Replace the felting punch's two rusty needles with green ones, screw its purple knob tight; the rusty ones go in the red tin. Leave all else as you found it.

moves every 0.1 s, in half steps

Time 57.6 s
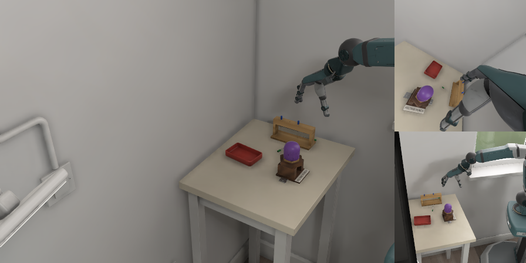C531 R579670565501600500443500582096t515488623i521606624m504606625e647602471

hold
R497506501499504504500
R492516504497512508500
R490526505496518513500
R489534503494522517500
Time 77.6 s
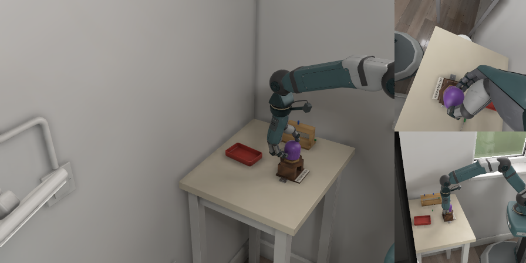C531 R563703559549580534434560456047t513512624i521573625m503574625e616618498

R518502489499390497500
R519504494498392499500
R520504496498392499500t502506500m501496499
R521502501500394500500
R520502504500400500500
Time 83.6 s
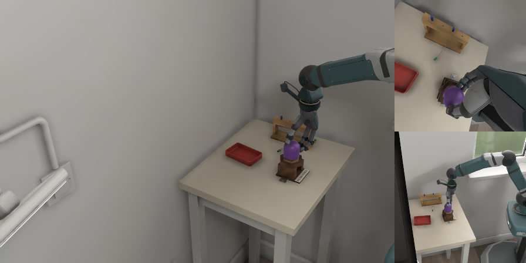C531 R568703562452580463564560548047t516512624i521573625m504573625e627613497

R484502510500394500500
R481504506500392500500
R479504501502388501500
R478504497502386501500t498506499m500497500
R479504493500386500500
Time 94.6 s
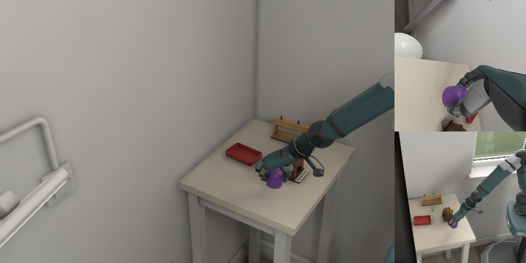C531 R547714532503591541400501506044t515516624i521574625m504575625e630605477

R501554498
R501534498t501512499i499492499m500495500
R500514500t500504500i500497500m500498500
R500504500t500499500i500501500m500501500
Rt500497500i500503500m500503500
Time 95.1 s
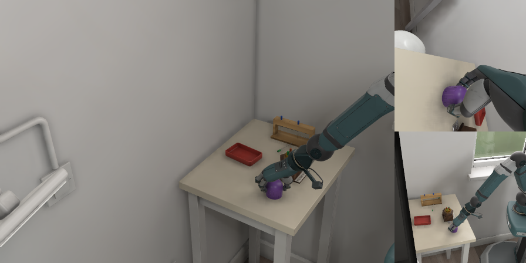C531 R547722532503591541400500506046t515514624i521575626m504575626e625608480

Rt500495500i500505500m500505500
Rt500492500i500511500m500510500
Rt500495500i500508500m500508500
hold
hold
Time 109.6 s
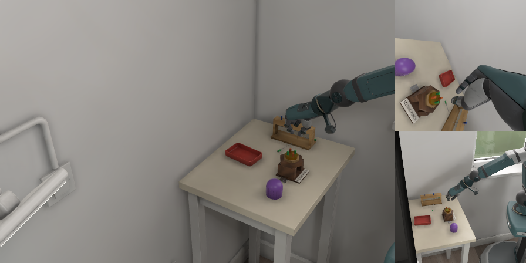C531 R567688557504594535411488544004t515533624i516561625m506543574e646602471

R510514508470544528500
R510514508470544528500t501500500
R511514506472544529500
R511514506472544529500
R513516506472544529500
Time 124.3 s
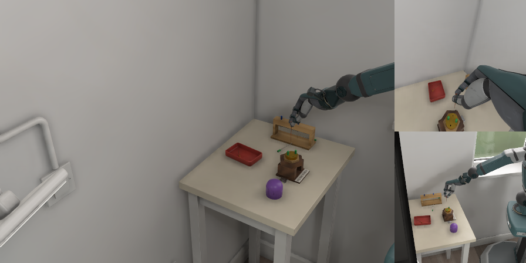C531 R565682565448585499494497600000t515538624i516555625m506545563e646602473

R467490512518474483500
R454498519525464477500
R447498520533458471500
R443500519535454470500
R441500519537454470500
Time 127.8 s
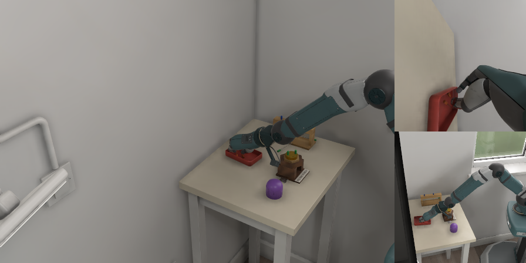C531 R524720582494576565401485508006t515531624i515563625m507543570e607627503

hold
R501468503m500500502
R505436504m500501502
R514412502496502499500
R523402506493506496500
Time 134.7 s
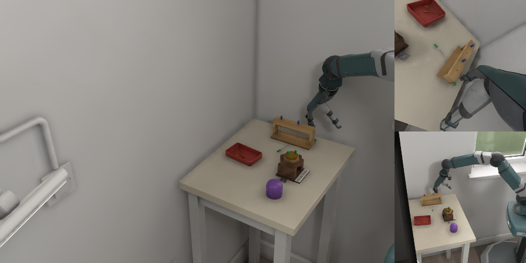C531 R601712602536591477439541568096t515488623i521605625m504607625e633625518

R497536501
R497530501
R498526499
R500520500
R500510500
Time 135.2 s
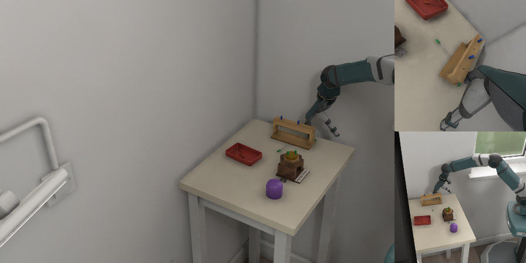C531 R601719602536591477439541568096t515488623i521605625m504607625e632627520

R503502499
R508502494
R516502490498498499500i500502499
R521502488499496497500
R524500485497494497500
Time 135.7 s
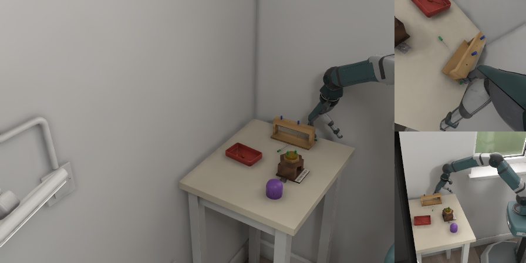C531 R604720601537590478438542567096t515488623i521603625m504607625e633625519

R529498482495492496500
R534498480495492496500i500503499
R537498478496490494500
R537498478497490495500
R529498482497488497500
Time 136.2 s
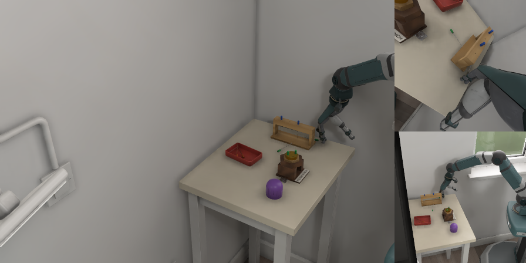C531 R613720595542588478435546560096t515488623i521604625m504607625e636622516

R524498485497488497500
R523498489497488497500
R520498490497488497500
R516498490497488497500
R511498491497490497500
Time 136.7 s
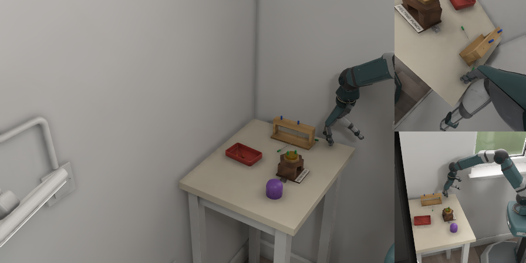C531 R618719592547586481430550551096t515488623i521604625m504607625e638620514

R508500494499490497500
R503500497499488497500
R499498496499488497500
R499498496499488497500
R499500497501488498500
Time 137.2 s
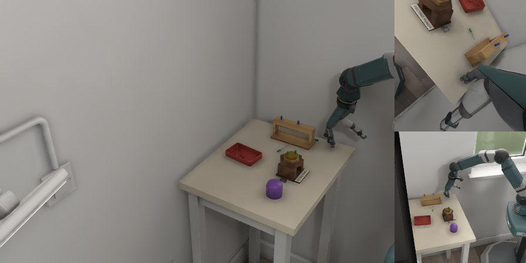C531 R619719590551585485426552542096t515488623i521604625m504607625e638619513

R499500497501490498500
R497500497499490497500
R499500497499488497500
R499500497499488497500
R499498497499490497500
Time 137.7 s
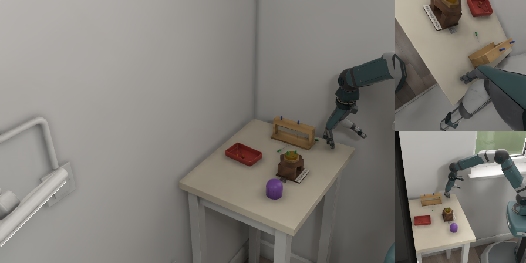C531 R619719590554584490423554534096t515488623i521604625m504607625e638619513

R499498497501490498500
R499500497501488498500
R497500497499488497500
R497500497499490497500
R499500497499490497500
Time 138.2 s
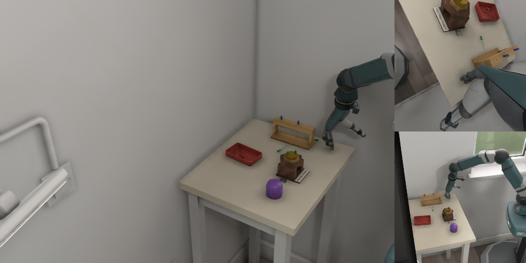C531 R618718589556583495420555525096t515488623i521604625m504607625e637619513

R499498497501488498500
R498500499501488498500
R498500499501490498500
R496500499498490499500
R496498499499490497500
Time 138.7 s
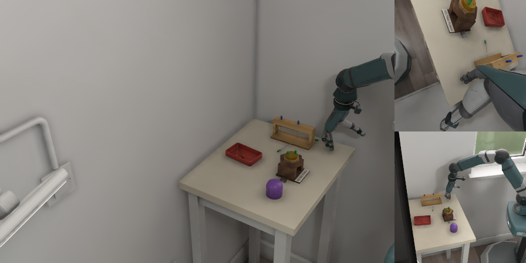C531 R618718589557582501419556517096t515488623i521604625m504607625e637619512

R496500499501490498500
R498500499501490498500
R498500499501488498500
R496500499501488498500
R497498497501490498500
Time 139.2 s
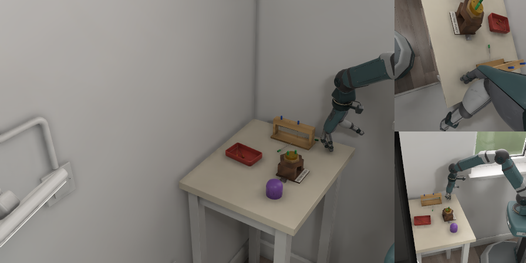C531 R617718589557582507418557508096t515488623i521604625m504607625e636619512

R497498497500490500500
R498500499501490498500
R498500499501490498500
R496500499499490497500
R496498499499488497500
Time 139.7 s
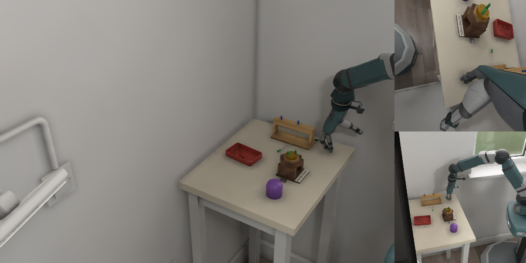C531 R616718589557581512418558500096t515488623i521604625m504607625e636618512

R496500499501490498500
R496500499500490500500
R496500499500490500500
R496500501501490498500
R496498499501490498500
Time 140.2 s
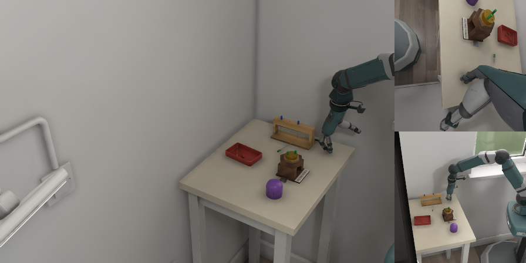C531 R615718589556581518419558492096t515488623i521604625m504607625e636618511

R498498499501490498500
R498500499501490498500
R497500501500490500500
R497500501500490500500
R497500501500490500500
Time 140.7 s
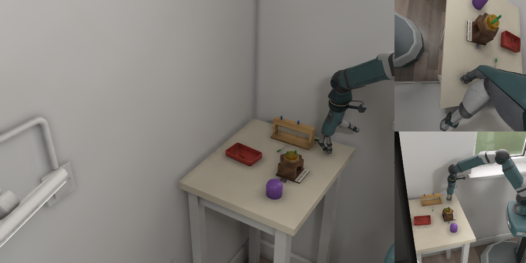C531 R615718589555580523421559485096t515488623i521604625m504607625e635618511

R500500500500490500500
R500498500500492500500
R497498501500492500500
R497500501500490500500
R498500499500490500500
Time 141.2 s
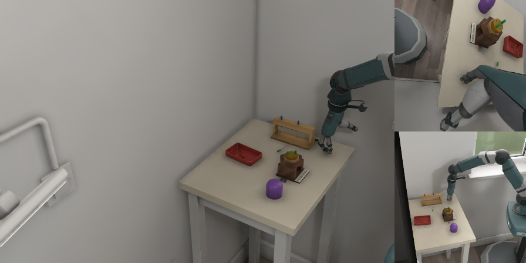C531 R614718590554580528423560478096t515488623i521604625m504607625e635618511

R498498499500492500500
R497500501500492500500
R499500502500490500500
R499500502500490500500
R498498499500492500500
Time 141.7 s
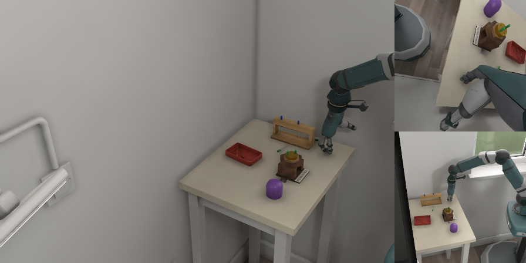C531 R614718590552579533426560472096t515488623i521604625m504607625e635618511

R498500499
R500500500500498500500
hold
hold
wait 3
R500500500500496500500
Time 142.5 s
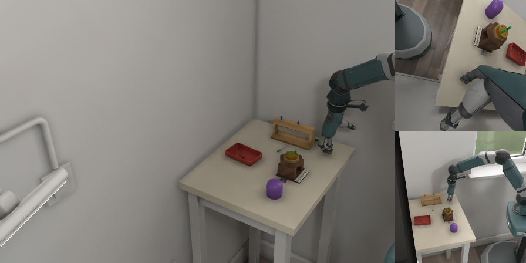C531 R613718590551579534426561470096t515488623i521604625m504607625e635618510

R498500499500492500500
R497500501500490500500
R497500501500490500500
R498500499500492500500
R498498499500492500500
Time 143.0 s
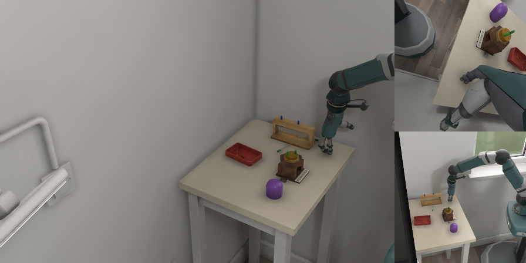C531 R613718590549578539429561465096t515488623i521604625m504607625e635618510

R497498501500490500500
R497500501500490500500
R498500499500492500500
R498500499500490500500
R498500499500490500500
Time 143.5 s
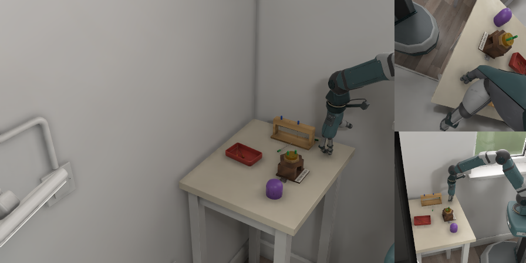C531 R612717591546578543433562459096t515488623i521604625m504607625e634618510

R497500501500492500500
R497500501500492500500
R498500499500492500500
R498500499500492500500
R497500501500492500500
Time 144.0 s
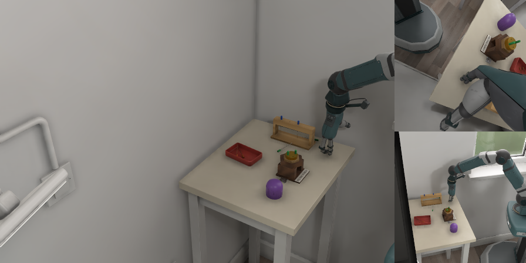C531 R611717591543577547437562454096t515488623i521604625m504607625e634618510

R497500501500492500500
R500500500502492501500
R500500500502492501500
R499500502500492500500
R497500501500494500500
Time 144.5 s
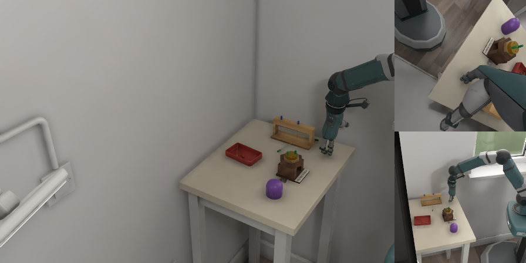C531 R611717591539577550441563450096t515488623i521604625m504607625e634617509

R498500499500494500500
R498498499500492500500
R497498501500492500500
R497500501500492500500
R497500501500492500500
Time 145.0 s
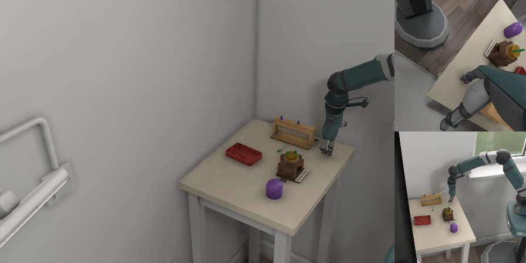C531 R610717592536576553445564446096t515488623i521604625m504607625e634617509

R500500500
hold
hold
hold
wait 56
R502478501500504500500
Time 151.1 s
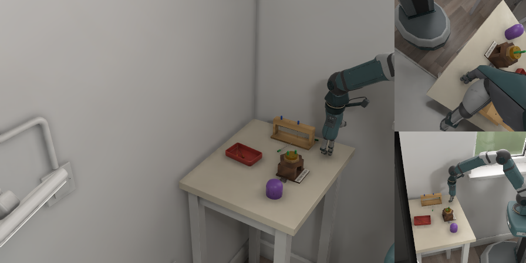C531 R610717592535576554446564445096t515488623i521604625m504607625e634617509

R503460503501510503500
R509468505501526503500
R515490507501542504500
R516500509500554506500
R518498510499562508500
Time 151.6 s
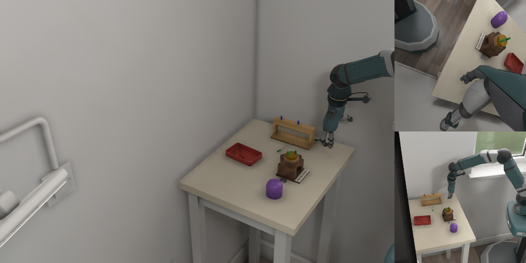C531 R613712593547578542430562464096t515488623i521604625m504607625e636616508

R518498510499564508500
R516500509501564509500
R512500508501566509500
R510500508501566511500
R508500509501564511500
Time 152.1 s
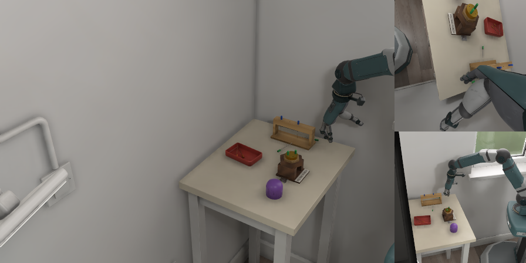C531 R617712594556582510417555512096t515488623i521604625m504607625e637618511

R503500509501564511500
R494502513501560511500
R482504517503556511500
R459506522508552515500
R443508526511548516500
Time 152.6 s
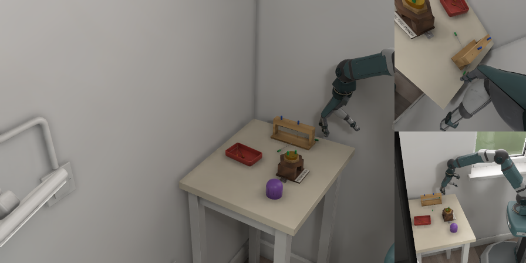C531 R613713597544588483431545556096t515488623i521604625m504607625e637620514

R443506526510540516500
R453506520506530513500
R473504512504518508500
hold
R498500499
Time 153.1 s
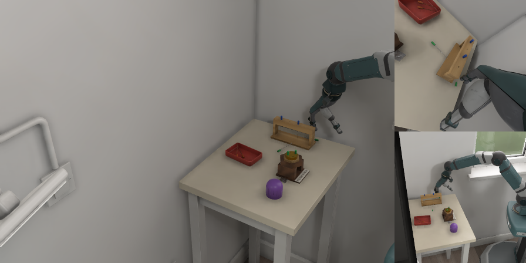C531 R603714601531593479443536574096t515488623i521604625m504607625e634622516

R498500499
hold
hold
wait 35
R498508499496498499500
R498518499491496495500
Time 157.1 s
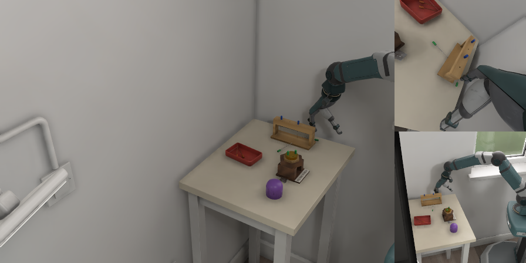C531 R602715601532592478442538572096t515488623i521604625m504607625e634623516

R496522501491496495500
R496522501493496496500
R498520499
R500518500498500499500
R500510500
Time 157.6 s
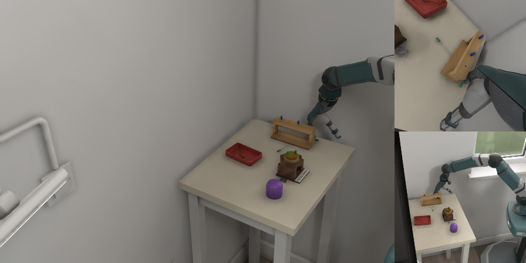C531 R602721601535590474441543569096t515488623i521604625m504607625e632627520

hold
hold
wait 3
Rm501500501
hold
hold
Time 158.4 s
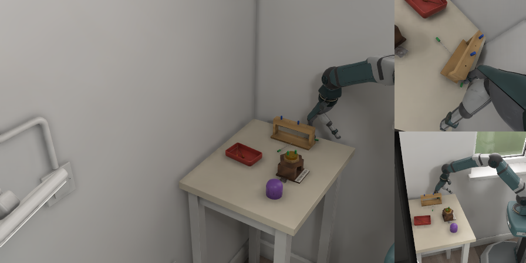C531 R602720601535590474441542569096t515488623i521604625m504606626e632627520

hold
hold
hold
hold
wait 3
Rm501500499
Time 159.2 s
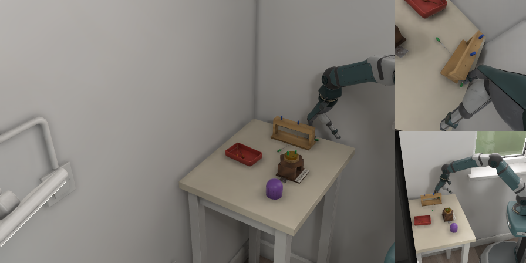C531 R602720601534590474441542569096t515488623i521604625m504606626e632627520

hold
hold
hold
R505500497
R511500493498498499500m499500500
R516500489
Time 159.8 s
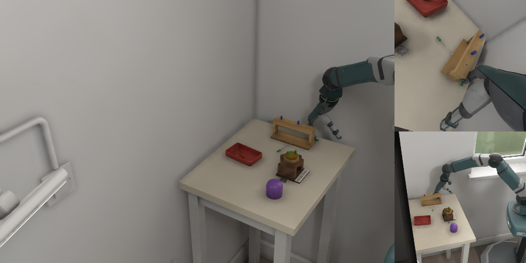C531 R603721600535590474441543569096t515488623i521604625m505606625e632626520

R520500485498500499500
R522500484m499500501
R525500483498500499500m500500501
R527500483
R527502483498500499500
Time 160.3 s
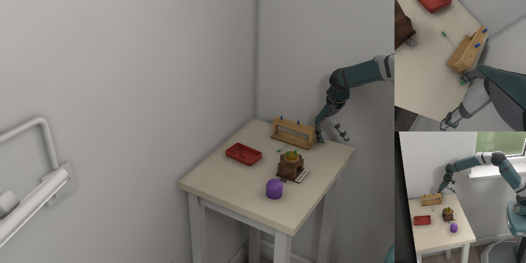C531 R609720596536589473441544568096t515488623i521604625m504607625e635623517

R525502483
R525502481496500499500
R527500482
R527502483
R527502483498500499500
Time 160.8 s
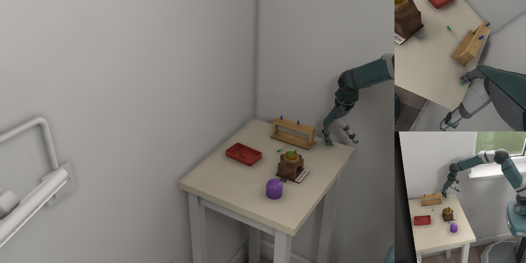C531 R615720591537589473442545568096t515488623i521604625m504607625e638619513

R525502483496500499500
R516502490m500499500
R508502496498500499500
hold
hold
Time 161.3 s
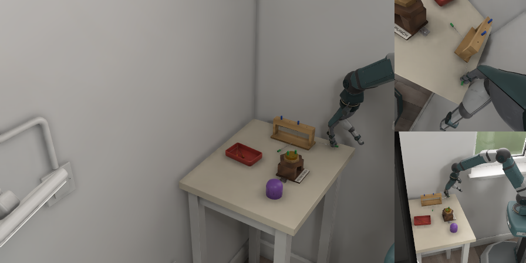C531 R618720589537589472442546568096t515488623i521604625m504606625e639618512

hold
hold
hold
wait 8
Rm500500501
hold
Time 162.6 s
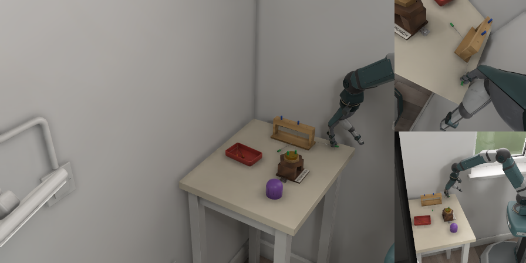C531 R618720589537588472442546568096t515488623i521604625m504606625e639618512

hold
Rm500501500
hold
hold
R503502499499494497500
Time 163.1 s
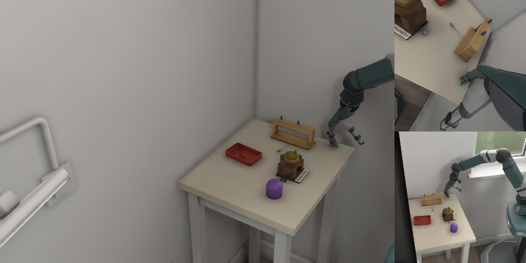C531 R618720589537589472442546568096t515488623i521604625m504606626e639618512

R503500497499486497500
R504500495501484496500
R504500495501484496500
R501500496499482496500
R499500496499480496500
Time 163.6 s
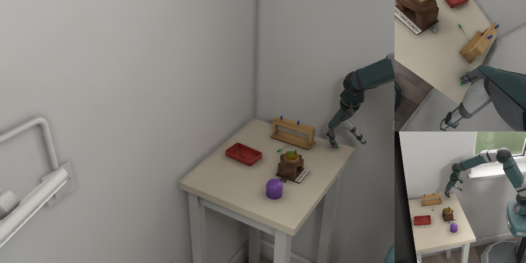C531 R619720588543588478434547559096t515488623i521604625m504607626e639617511

R499500497499476496500m501500499
R499498497497476495500
R497498497497476495500
R497498497497474495500
R496498499497474495500m499500500
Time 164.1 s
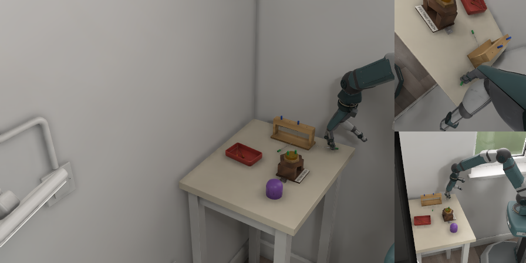C531 R619719587551585488425551542096t515488623i521604625m505607625e638617511

R496500499497476495500
R496498499497476495500
R496498499499476496500
R496498501499474496500
R496498499499474496500
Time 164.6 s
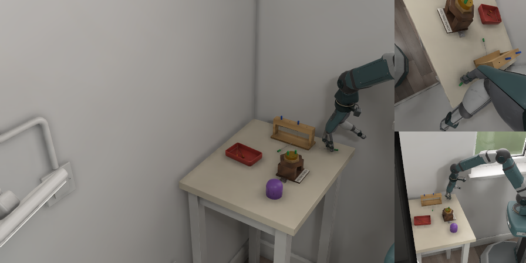C531 R618719588556583499419554523096t515488623i521604625m504606625e637618511

R494498498499474496500
R494500498499474496500
R494500500499474496500
R494498500501474496500
R494498500501474498500
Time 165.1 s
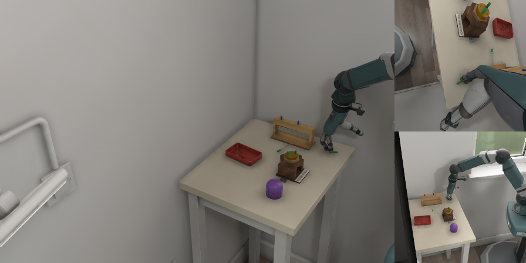C531 R616719588557581513418557502096t515488623i521604625m504606625e636618511

R494498500501474496500
R494500500499472496500
R492500497499472497500
R492500499501474498500
R492500499501474498500
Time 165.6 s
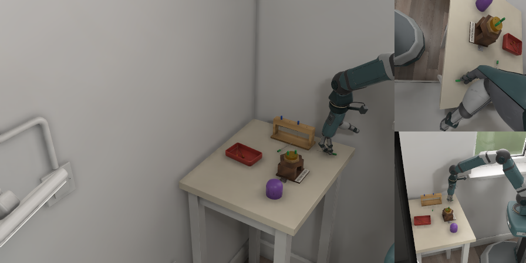C531 R614718589554580527422559482096t515488623i521605625m504606625e635617510

R494500500501474498500
R494500500501474498500
R493500502501474498500m501502500
R493500502501476498500
R493500502501476498500
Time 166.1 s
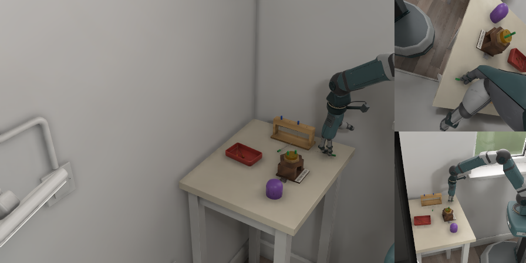C531 R612718589548578540430561464096t515488623i521605625m504605625e635617509

R494500500503474499500m501503500
R494500500503474499500i501502499
R494500500501474498500m501504500
R495500503501476498500m500504500
R497500501501478498500m500504500
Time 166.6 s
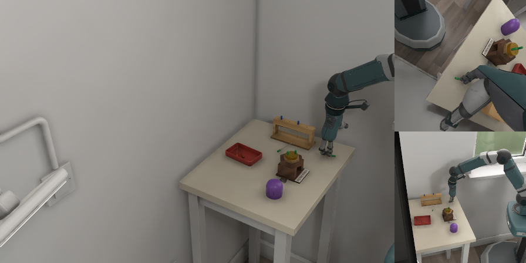C531 R610717590538576552441564450096t515488623i522603625m505606626e634616508

R497500501503480499500i500505498m500504500
R497502501503482499500
R497502501503484499500i500506498
R497500501501486498500m500502499
R499500502501490498500i500505498
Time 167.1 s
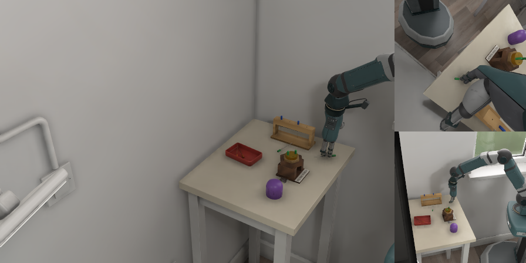C531 R608717590530575559451565442096t515488623i522606624m504608626e634616507

Rm500501499
R502502501i499502499m500499500
Ri499502499
R502500501
R502490501i500502499m500499500
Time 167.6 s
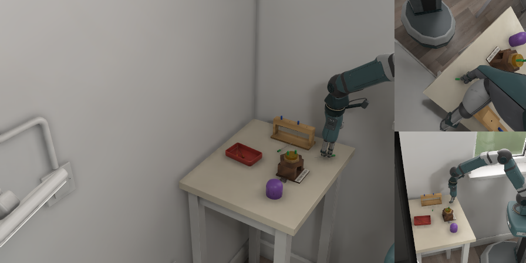C531 R608717590529575559452565441096t515488623i521606624m504607625e634616507

R502478501500502500500
R500472500501508503500i501501500
R498472499503516503500i501501500
R496474499506532508500
R496478499508548513500
